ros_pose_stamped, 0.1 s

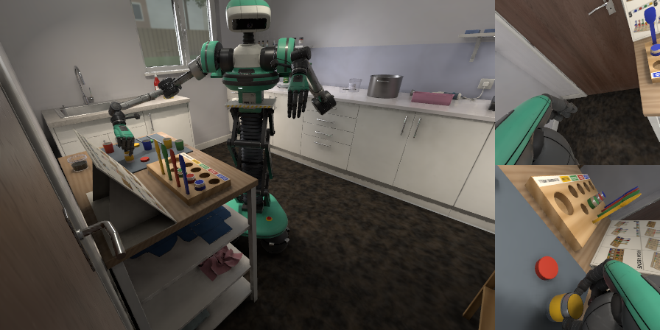R 473 -524 911, 22 -12 -97, 45 89 -1, 19, tips 15 23 124, 15 69 125, 7 44 67, -10 41 59, -21 40 54. L 420 267 1127, 0 0 -100, -100 0 0, 96, tips 15 12 123, 21 -106 124, 4 -106 125, -13 -107 122, -28 -104 102. Base. Camera 1315 304 1347, -86 -22 -46, -23 97 -3
right_pose: {position: {x: 0.4725, y: -0.5235, z: 0.9107}, orientation: {x: 0.230, y: 0.965, z: -0.034, w: 0.120}}
right_gripper: {position: 0.0187}
right_thumb: {thumb_x: 0.0154, thumb_y: 0.0227, thumb_z: 0.1242}
right_index: {index_x: 0.0153, index_y: 0.0688, index_z: 0.1252}
right_middle: {middle_x: 0.0067, middle_y: 0.0440, middle_z: 0.0667}
right_ring: {ring_x: -0.0101, ring_y: 0.0406, ring_z: 0.0592}
right_little: {little_x: -0.0213, little_y: 0.0403, little_z: 0.0539}
left_pose: {position: {x: 0.4197, y: 0.2669, z: 1.1275}, orientation: {x: 0.707, y: -0.707, z: 0.001, w: 0.002}}
left_gripper: {position: 0.0960}
left_thumb: {thumb_x: 0.0150, thumb_y: 0.0120, thumb_z: 0.1231}
left_index: {index_x: 0.0211, index_y: -0.1057, index_z: 0.1242}
left_middle: {middle_x: 0.0040, middle_y: -0.1062, middle_z: 0.1253}
left_ring: {ring_x: -0.0126, ring_y: -0.1069, ring_z: 0.1215}
left_little: {little_x: -0.0282, little_y: -0.1044, little_z: 0.1022}
base: {forward: 0.0000, left: 0.0000, turn_left: 0.000}

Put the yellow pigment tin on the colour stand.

right_pose: {position: {x: 0.4747, y: -0.5037, z: 0.9368}, orientation: {x: 0.220, y: 0.967, z: -0.032, w: 0.121}}
right_gripper: {position: 0.0037}
right_thumb: {thumb_x: 0.0172, thumb_y: 0.0432, thumb_z: 0.1191}
right_index: {index_x: 0.0181, index_y: 0.0480, index_z: 0.1191}
right_middle: {middle_x: 0.0067, middle_y: 0.0439, middle_z: 0.0650}
right_ring: {ring_x: -0.0101, ring_y: 0.0413, ring_z: 0.0574}
right_little: {little_x: -0.0211, little_y: 0.0403, little_z: 0.0529}
left_pose: {position: {x: 0.4196, y: 0.2668, z: 1.1276}, orientation: {x: 0.707, y: -0.707, z: 0.001, w: 0.002}}
